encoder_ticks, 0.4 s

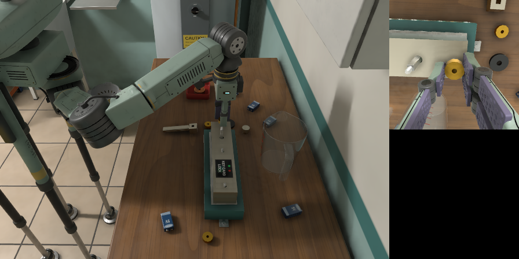R joints 55 108 -72 87 -71 108 -148, 736 -70 127, 0 0 -100, -12 99 0, 23. Torso joints 611. Base. Camera 730 -742 702, -9 73 -68, 99 10 -2
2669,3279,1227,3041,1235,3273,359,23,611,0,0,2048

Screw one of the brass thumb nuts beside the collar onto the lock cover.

2675,3276,1226,3049,1232,3271,358,13,611,0,0,2048
